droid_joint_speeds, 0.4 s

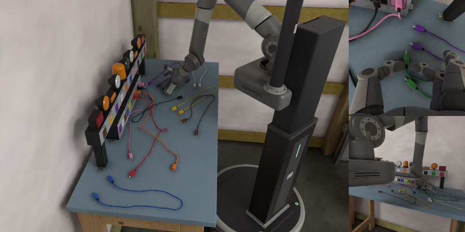R joints -14 50 10 126 18 -39 65, 579 223 864, 57 24 -79, 62 -75 23, 6, tips 0 -17 158, 30 99 175, 0 13 160, -30 105 172. Torso joints 860. Base. Camera -620 1118 1778, 63 -50 -60, -62 -78 0

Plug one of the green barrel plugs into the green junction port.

[-0.01, 0.02, 0.00, 0.00, 0.04, -0.04, 0.01, 1.00, 0.000, -0.014, 0.008, 0.000, 0.000, 0.000, 0.000, 0.021, 0.013, 0.000, 0.000, 0.000, 0.000, 0.000, 0.000, 0.000]
